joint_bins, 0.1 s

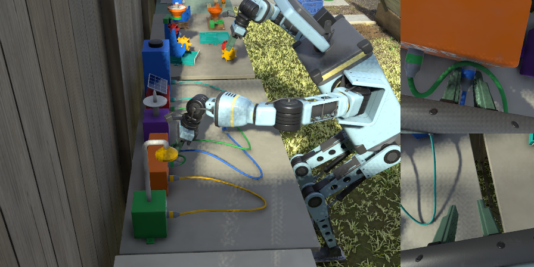R joints 152 71 -90 120 91 -91 49, 491 -343 993, 44 1 -90, 0 -100 -1, 32. L joints 133 34 -102 58 90 -65 25, 753 323 854, 42 0 -91, 0 -100 1, 19. Torso joints 279. Base. Camera 724 1688 1802, -4 -84 -54, -100 5 0

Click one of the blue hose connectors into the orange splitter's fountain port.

128 128 128 128 128 128 128 75 127 131 127 134 123 134 133 1 128 128 128 128
